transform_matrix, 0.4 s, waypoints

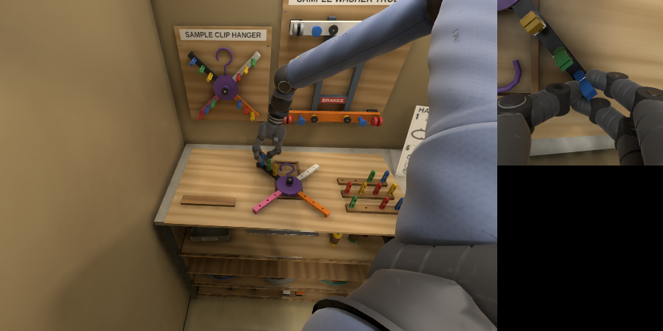R 754 -529 899, 10 17 -98, 52 83 20, 0, tips 0 -8 174, 15 15 178, -15 0 174. Base. Head -32 41. Camera 137 -65 1544, 63 -39 -67, -53 -85 -1
matrix: -0.846 0.525 0.096 0.754 0.534 0.828 0.172 -0.529 0.010 0.197 -0.980 0.899; gripper: 0.000; thumb: 0.000 -0.008 0.174; index: 0.015 0.015 0.178; middle: -0.015 0.000 0.174
base: 0.000 0.000 0.000
head: -0.562 0.720

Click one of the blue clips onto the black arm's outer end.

matrix: -0.845 0.526 0.099 0.754 0.535 0.828 0.165 -0.528 0.004 0.192 -0.981 0.905; thumb: 0.000 0.020 0.158; index: 0.015 -0.016 0.164; middle: -0.015 -0.015 0.165
base: 0.001 0.000 0.000
